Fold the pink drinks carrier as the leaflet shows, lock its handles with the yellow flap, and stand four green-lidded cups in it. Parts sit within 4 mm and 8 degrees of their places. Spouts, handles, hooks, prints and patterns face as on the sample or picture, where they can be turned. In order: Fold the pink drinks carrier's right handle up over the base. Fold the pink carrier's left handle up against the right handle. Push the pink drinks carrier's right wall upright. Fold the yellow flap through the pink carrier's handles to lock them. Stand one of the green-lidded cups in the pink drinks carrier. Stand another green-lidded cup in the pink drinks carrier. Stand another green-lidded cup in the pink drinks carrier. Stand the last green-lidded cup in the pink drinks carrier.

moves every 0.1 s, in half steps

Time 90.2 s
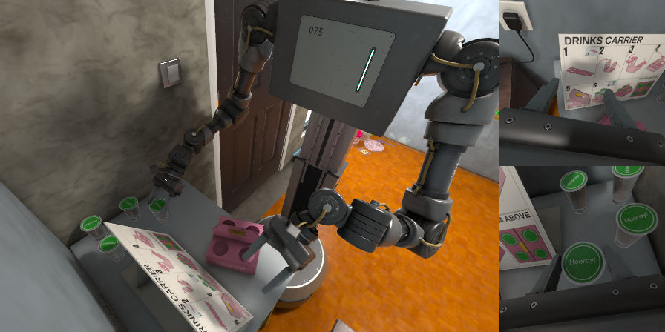C543 R424680379459569440418500557064e491628473 L511631303437567461448500585072e613623329

R547418459498492502500
R569438441498488500500
R584468426500484500500
R597488422500480500500
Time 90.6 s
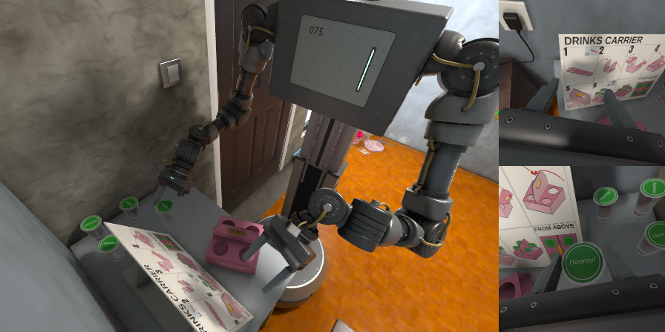C543 R435668369463569437414500551064e494629469 L512631303436567461448500585072e613623329

R600492428498480500500
R603492435498480500500
R605490441498482500500
R604492449498486500500
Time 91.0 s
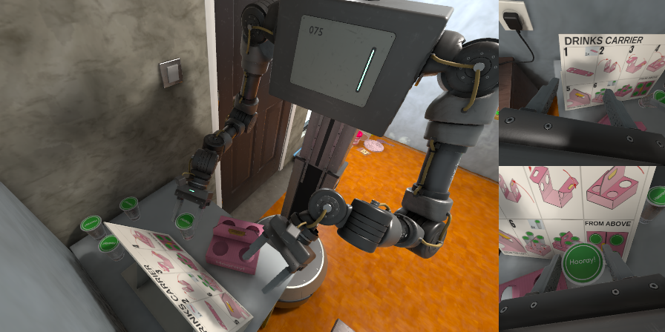C543 R459667352473568432407500537064e502632462 L511631303437567461448500585072e613623329

R601496458500490500500
R598496466500494500500
R595496472
R599500476500498500500
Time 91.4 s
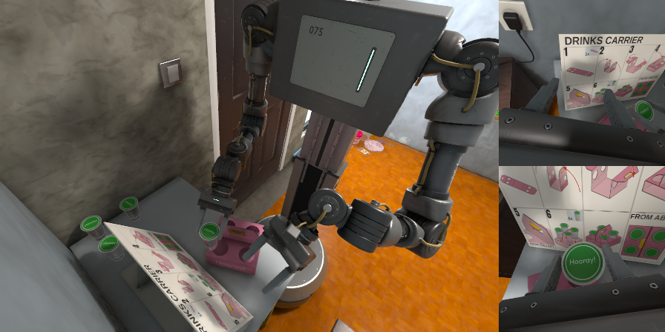C543 R478666345477568431405500532064e514633457 L511631303437567461448500585072e613623329

R596502482500496500500
R598502486
R596502490498498500500
R579504494500498500500
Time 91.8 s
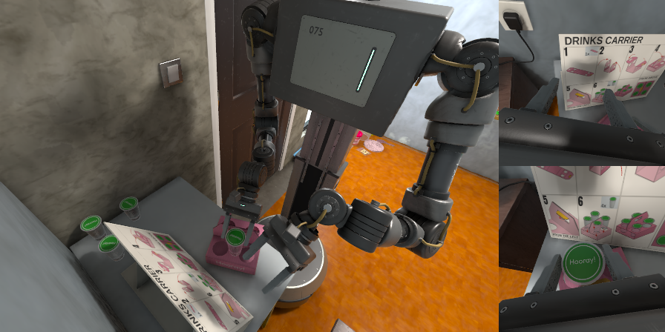C543 R501667341478568430405500530064e528632455 L511631303437567461448500585072e613623329

R559502496500498500500
R532500497
hold
R502498502
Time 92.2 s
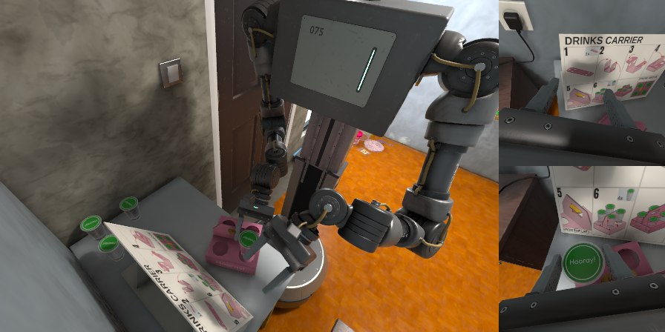C543 R509668340478568430404500529064e533631454 L512631303436567461448500585072e613623329

hold
R502494500
R502476500
R502454500
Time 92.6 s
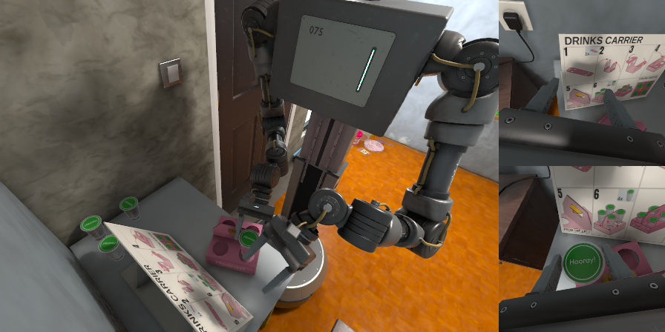C543 R509666340479568430404500529064e533631454 L512631303436567461448500585072e613623329

R502430502e506500485
R503414506e497502474
R508410523e493502475
R513422544e500500484
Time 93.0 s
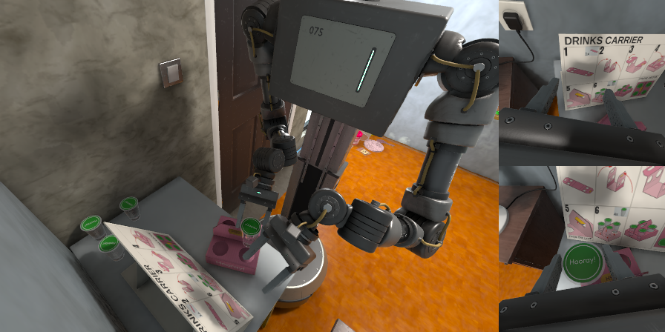C543 R510649343479568430404500529064e534631450 L511631303436567461448500585072e613623329

R519454568500502500500e522494524
R521488585e533488570
R516528580500504500500
R511560564
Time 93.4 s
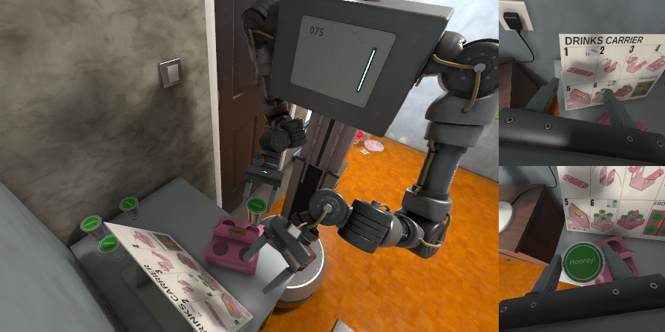C543 R514646358478568430405500531064e536629462 L512631303436567461448500586072e613623329

R504582537500502500500
R497590514
R496578504
R500556502
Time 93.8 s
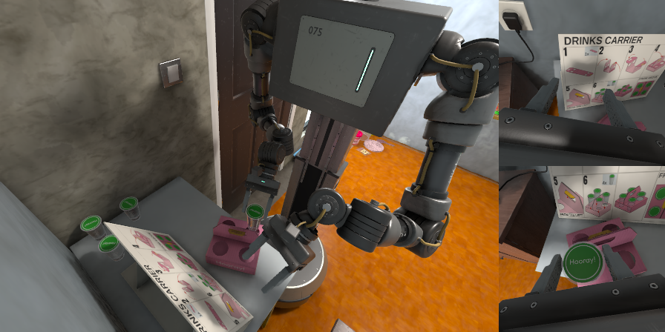C543 R514664363477568431405500532064e520630473 L511631303437567461448500585072e612623329

R502530502
hold
hold
hold
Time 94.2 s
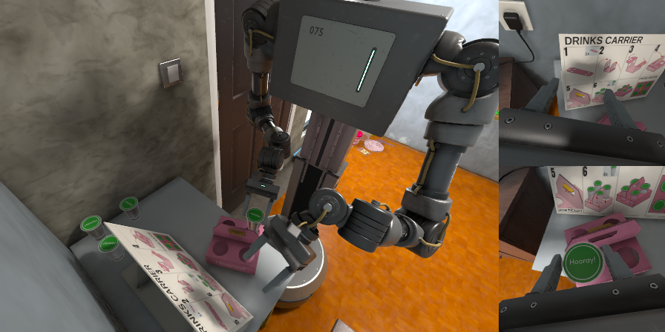C543 R514668363477568431405500532064e518630474 L512631303436567461448500585072e613623329

hold
hold
hold
R500496500
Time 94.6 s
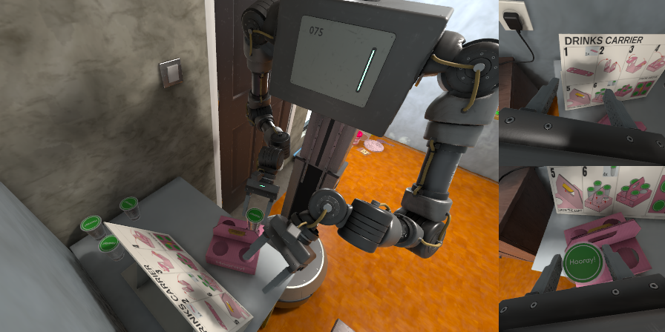C543 R514668363477568431405500532064e518630474 L512631303436567461448500585072e613623329

R500496500
hold
hold
R500512498
R500528498
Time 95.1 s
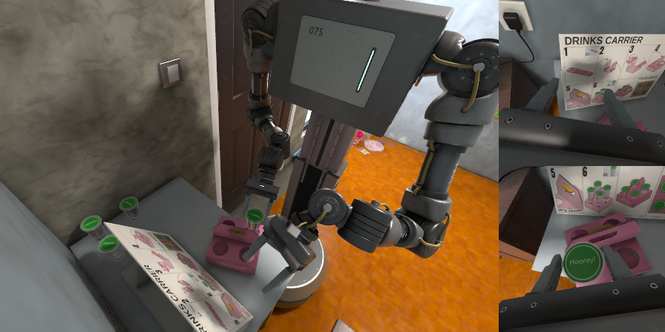C543 R514669363477568431405500532064e518630473 L512631303436567461448500585072e613623329

R498538498
R500542500
R502538500
R502534502
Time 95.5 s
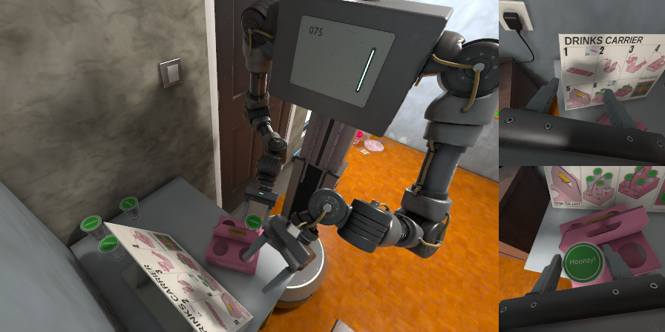C543 R514677362477568431405500532064e515630473 L511631303437567461448500585072e613623329

R500528502
R500526502500500500508
hold
R500504500
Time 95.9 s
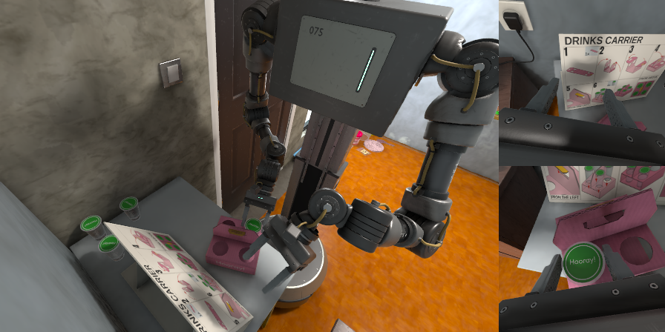C543 R514683362477568431405500532067e514630472 L511631303437567461448500585072e613623329

hold
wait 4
R500500502
hold
hold
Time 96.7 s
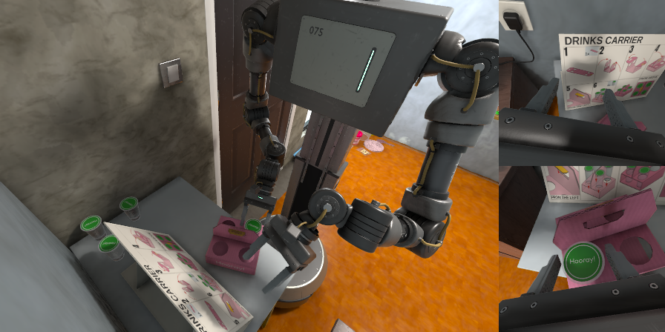C543 R514683362477568431405500532072e514630473 L512631303436567461448500585072e613623329

hold
R503480508
R500456516500502500500
R483440526502508500500e508494521
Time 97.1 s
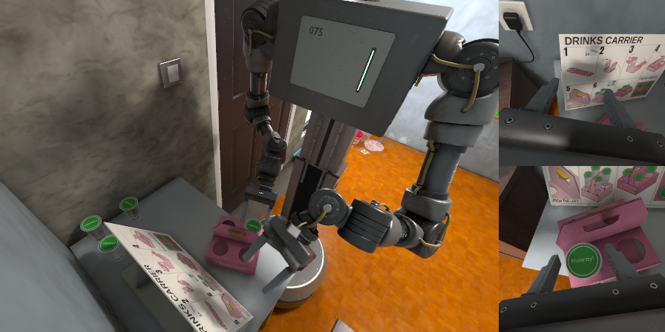C543 R514678364477568431405500532072e515630475 L511631303436567461448500585072e613623329

R456442534504518498500
R418470534507530495500
R384502528509540495500
R369516524509544495500
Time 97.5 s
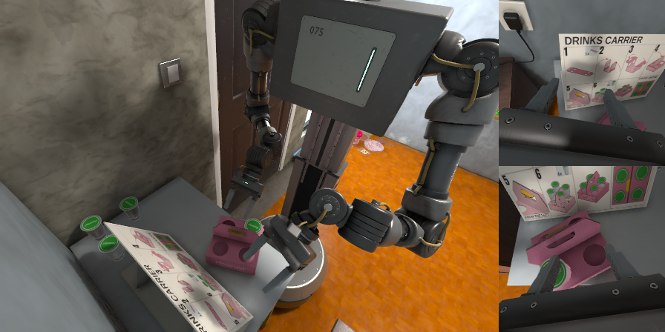C543 R494672371463573442416501554072e515629476 L512631303436567461448500585072e613623329

R367518526509544493500e471508473
R368514526509542491500e461508468
R370512526509542491500e455506465
R371508523509538489500e451504467
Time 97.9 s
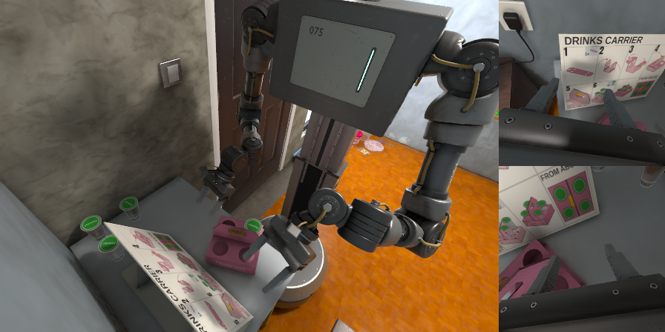C543 R466675377453579460437502577072e507631470 L512631303436567461448500585072e612623329

R373506521507536487500
R371502519507534487500
R374498517505530486500
R378496515505528488500
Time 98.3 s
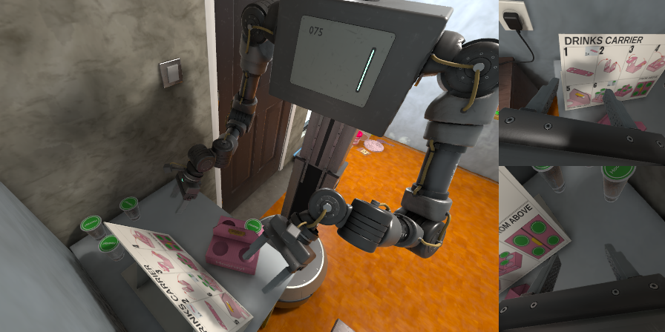C543 R442675380454584473455503589072e499631463 L511631303437567461448500585072e613623329

R382496516505526488500
R386494512505522490500
R390494510505520492500
R390492510507518495500
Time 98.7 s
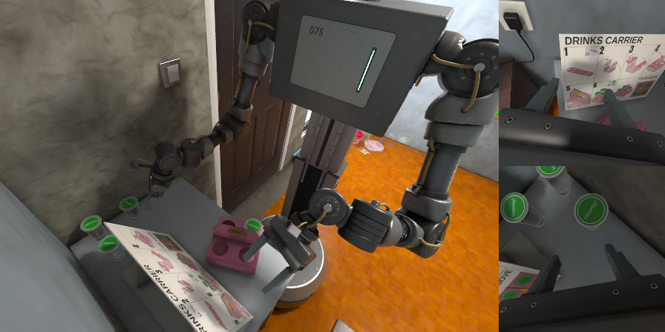C543 R417674383456589485471503596072e493631448 L512631303436567461448500585072e613623329

R398492509505516494500
R417490507504512496500
R439492504502510498500
R468496503
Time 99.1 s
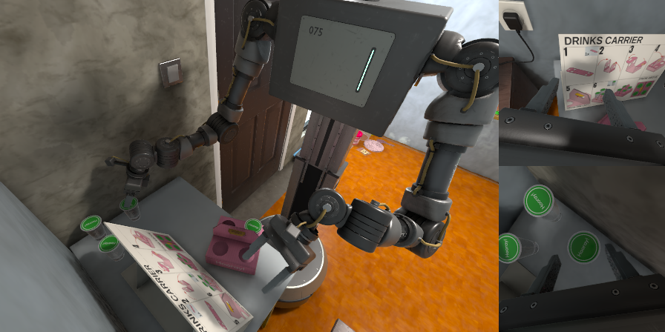C543 R398673385458591492481501598072e482627438 L511631303437567461448500585072e613623329

hold
hold
hold
R492520499502500500500
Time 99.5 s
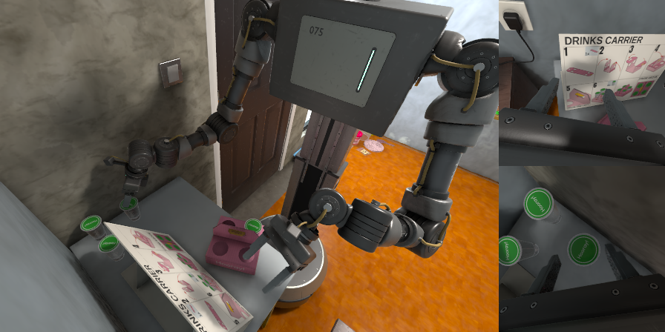C543 R398673385458590492481500598072e481627437 L512631303436567461448500585072e613623329

R484540498
R482548496
R484544496
R492530499
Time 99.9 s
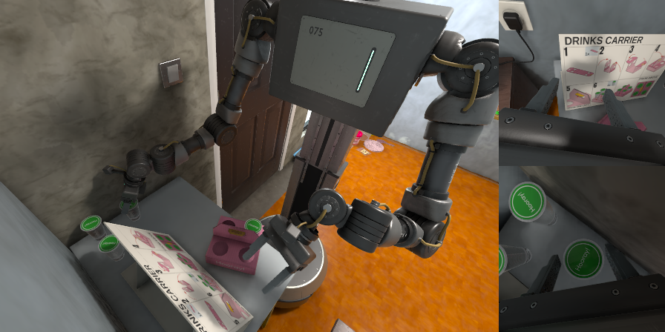C543 R394683384458591493482499598072e480626433 L511631303437567461448500585072e613623329

R498514500500500500497
R500506500500500500496
R500504500
R502504500500500500497
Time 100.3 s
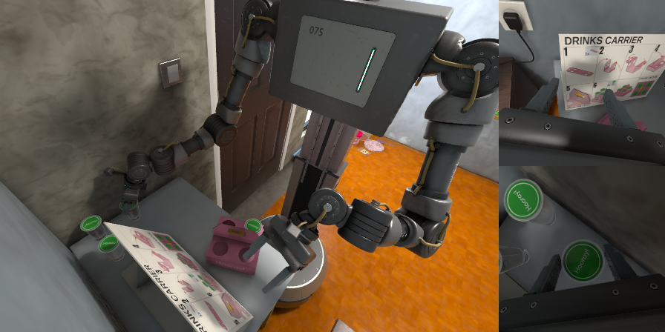C543 R394685384458591493481499598065e480626432 L512631303436567461448500585072e613623329

hold
R500500500500500500497
R500498500
hold
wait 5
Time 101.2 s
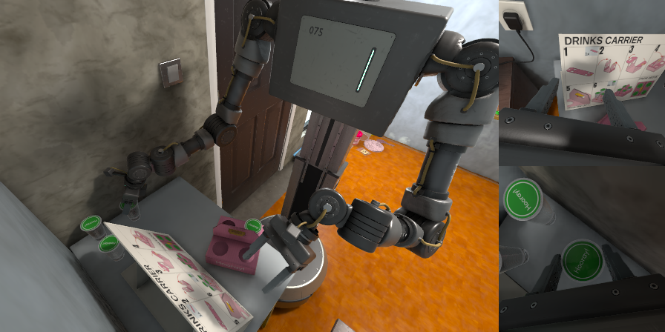C543 R394685384458591493481499598064e480626432 L512631303437567461448500585072e613623329

R508476497500492500500
R519452492500484500500
R536428484498474500500
R557420474500464500500
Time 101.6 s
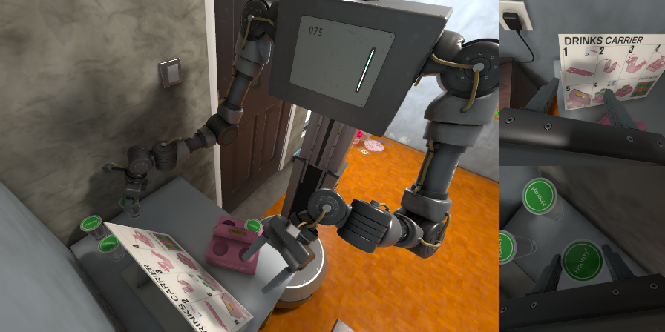C543 R397679383459591489474500596064e483627435 L511631303437567461448500585072e613623329

R580440462500460502500
R599470454500458500500
R612492450500460500500
R612498448500460500500
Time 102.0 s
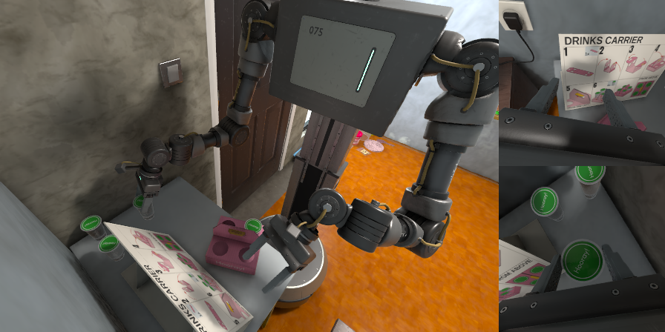C543 R418668373465591477444500583064e494631438 L511631303437567461448500585072e613623329

R612502448500460500500
R612500446500462500500
R612496446500462500500
R611492443498462500500
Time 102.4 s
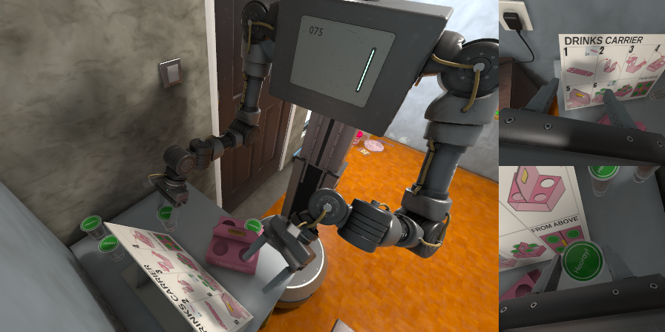C543 R442668362473591468423499563064e504632440 L511631303437567461448500585072e613623329

R606492445498464500500
R608492445500464498500
R606492453500466500500
R603494459500466500500
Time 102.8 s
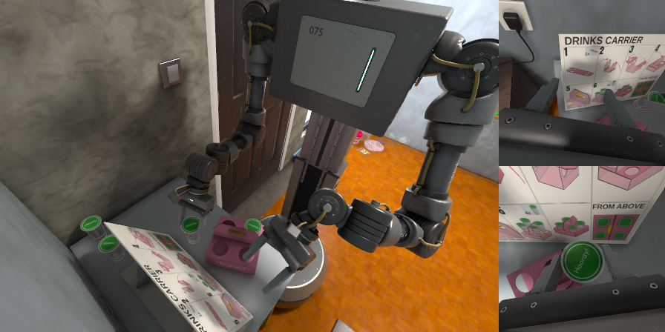C543 R465667350482591462409500541064e509633439 L512631303437567461448500585072e613623329

R598498468500468500500
R597498472500472500500
R597500476500476500500
R597500480500480498500
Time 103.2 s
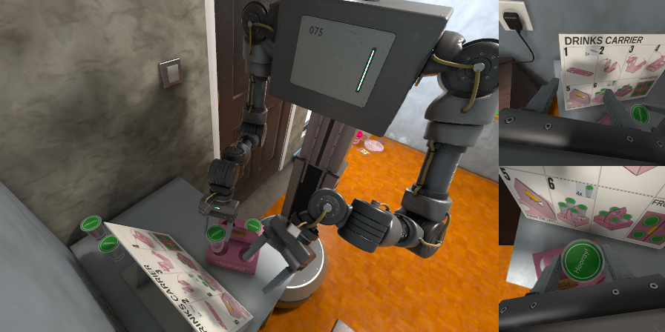C543 R486667344491591459402499521064e511633440 L512631303437567461448500585072e613623329

R596502486498484498500
R594504490498490500500
R579504494500494500500
R557502496
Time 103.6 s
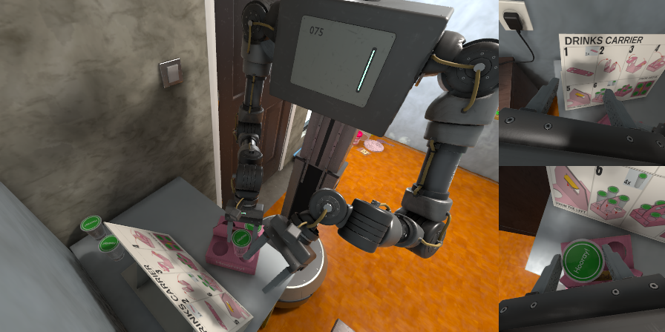C543 R506668341494591458401499512064e506633441 L512631303436567461448500585072e613623329

R530502499
hold
hold
hold
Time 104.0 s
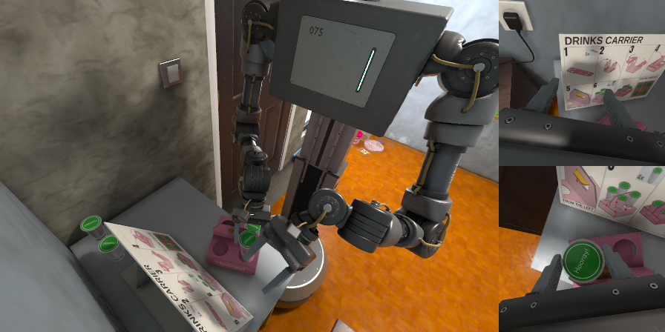C543 R510668341495591458401500512064e504632440 L512631303436567461448500585072e613623329

R500512498
R500526496
R498536496
R498540500
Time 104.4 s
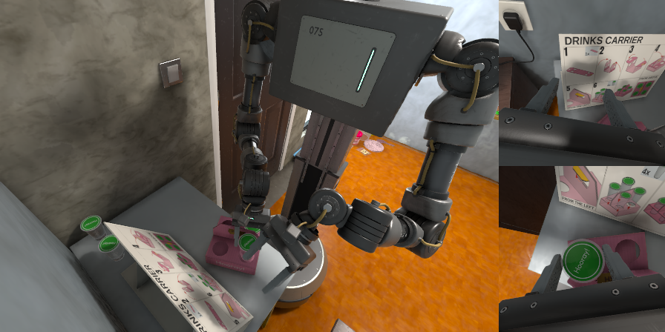C543 R509674340495591458401500512064e506633440 L512631303437567461448500585072e613623329

R500538502
R500534504
R500528504
R502526504500500500508
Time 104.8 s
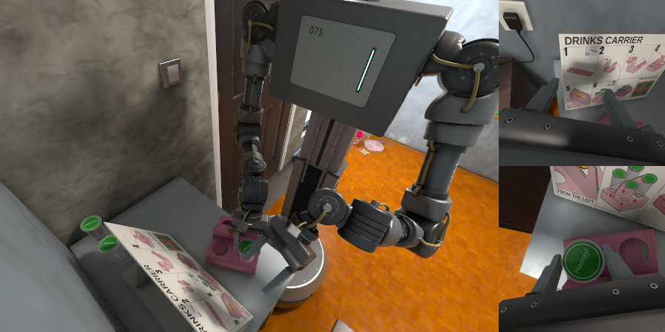C543 R509681341495591458401500512064e506633441 L512631303437567461448500585072e613623329

R502516502
hold
hold
hold
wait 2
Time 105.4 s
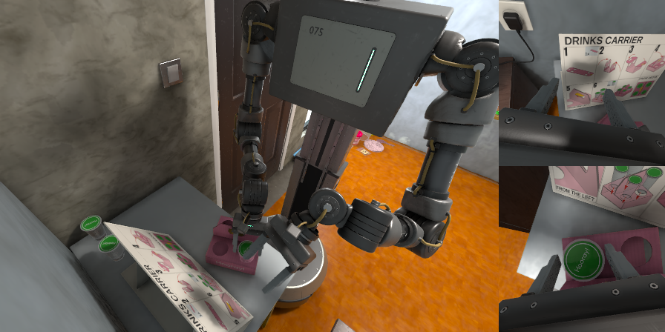C543 R510684341495591458401500512072e507633441 L512631303436567461448500585072e613623329

R500476504
R499450510
R494424517
R482416522498502500500
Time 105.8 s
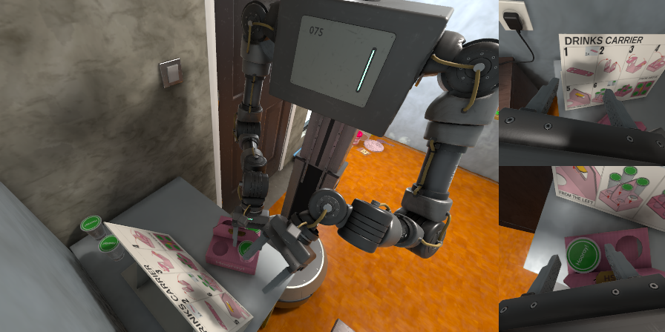C543 R509674343495591458401500512072e505633443 L512631303436567461448500585072e613623329

R440452518496506500500
R398498513492512499500
R378528513492514499500
R372538515492514501500
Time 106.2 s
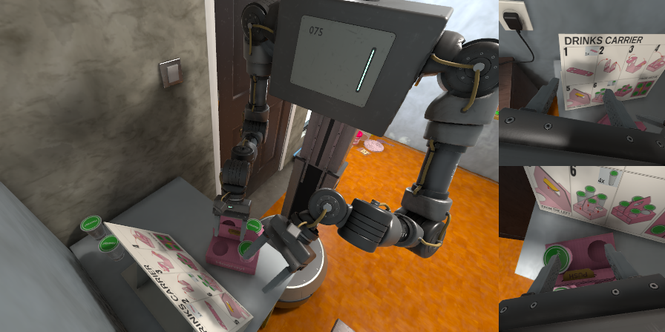C543 R494669346493589455402501518072e516633445 L512631303436567461448500585072e613623329

R371532521494516501500
R368518528496516504500
R369502536498516504500
R371488543499516506500
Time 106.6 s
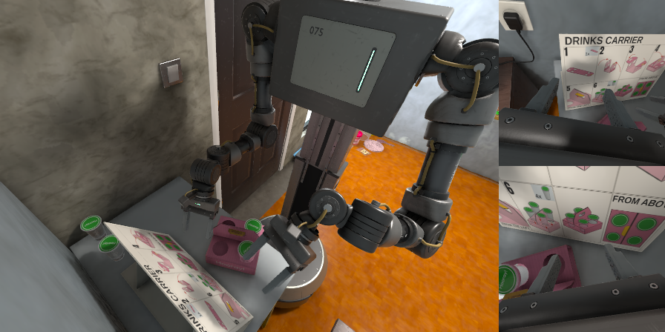C543 R467674351487587452404501528072e520632438 L512631303436567461448500585072e613623329

R376476547501516506500
R378468551503516506500
R380466550505516507500
R381468546505514507500
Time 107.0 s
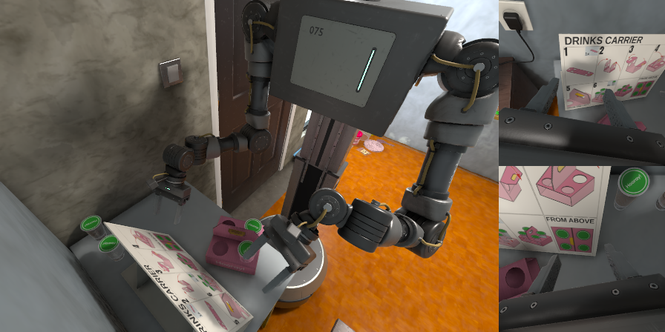C543 R437668362477587456408496540072e511631429 L512631303436567461448500585072e613623329

R380478530506512503500
R379488507504508500500
R392502472504502498500
R409516446502496496500
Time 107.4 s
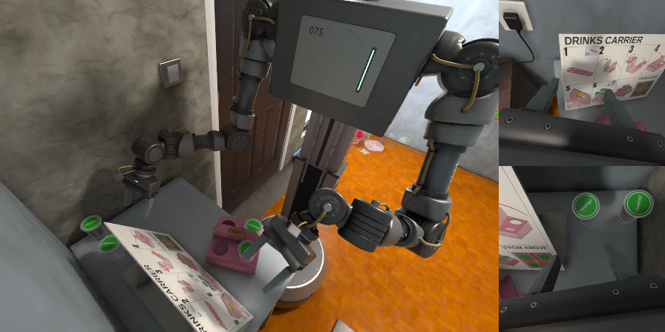C543 R415665365474588459411494545072e492627423 L512631303436567461448500585072e613623329

R427526428503492494500
R442530421501490492500
R457526431501492492500
R471518449501494494500
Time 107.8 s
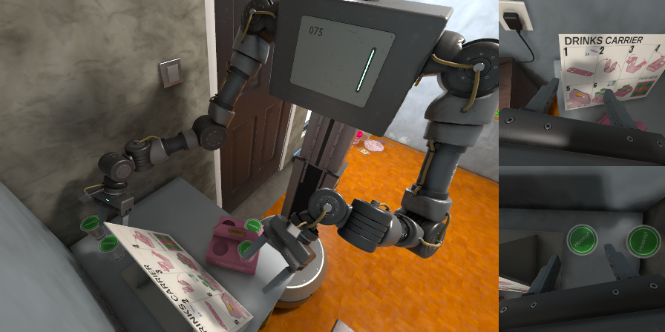C543 R399671349482590460408499539072e471617416 L511631303437567461448500585072e613623329

R487510472
hold
hold
hold
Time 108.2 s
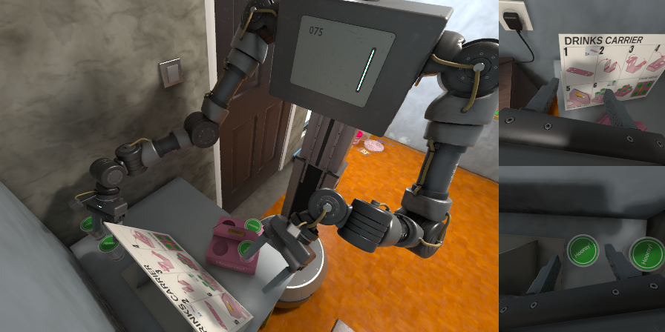C543 R397673345484590459408500538072e467613413 L512631303436567461448500585072e613623329

hold
hold
R500502498
R500502498
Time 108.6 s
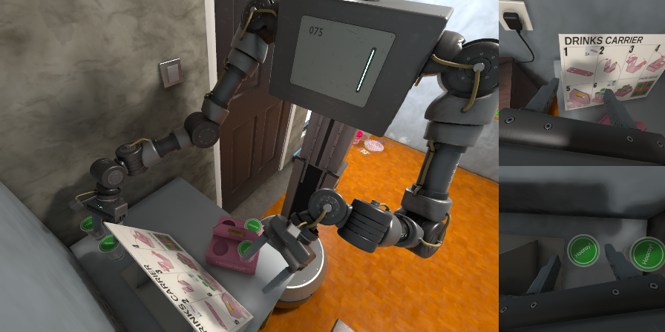C543 R397673345484590459408500538072e467613413 L511631303437567461448500585072e613623329

hold
hold
R499520494
R495540487
